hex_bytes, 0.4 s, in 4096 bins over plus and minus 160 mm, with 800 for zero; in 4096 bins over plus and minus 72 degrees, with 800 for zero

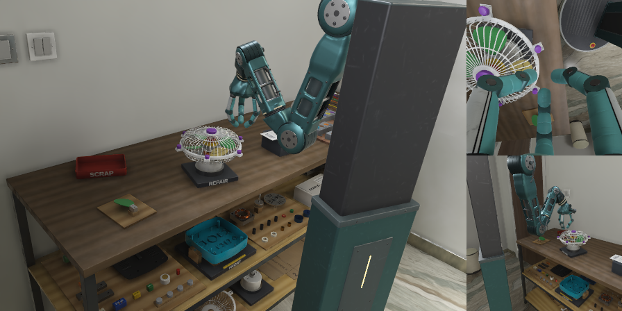R 60 461 1198, 0 100 0, 5 0 -100, 22, tips 0 -19 152, 17 10 152, -17 10 152. Base. Camera 1530, 3 44 90, 100 -7 0

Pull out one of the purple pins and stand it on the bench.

849766A89800800800D878008008008008008008008008008008007FF
